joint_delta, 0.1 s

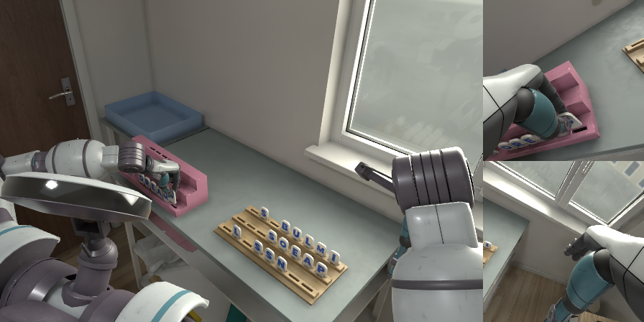R joints 110 107 -20 119 95 -108 43, 380 -579 1247, 1 0 -100, 87 -50 1, 119, tips 21 -14 152, 30 130 154, 6 130 155. L joints 123 63 -80 128 57 -74 60, 698 200 920, 10 0 -100, -99 14 -10, 0, tips 21 -48 153, 25 -69 155, 9 -55 79. Torso joints 280. Camera -183 -473 1738, 77 34 -53, 41 -91 1

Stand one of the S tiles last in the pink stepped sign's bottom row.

R500500499500500500500500t500500500i500500500m500500500 L480501494503476511508500t503486495i502515494m500499499
